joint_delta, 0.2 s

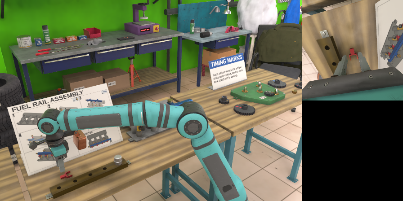R joints -52 21 74 0 85 146, 561 635 62, 0 0 -100, 100 -7 0, 33. Base. Camera -399 882 816, 71 -55 -44, -62 -78 -2

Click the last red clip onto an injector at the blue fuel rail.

R499500524500476506500 B500500500
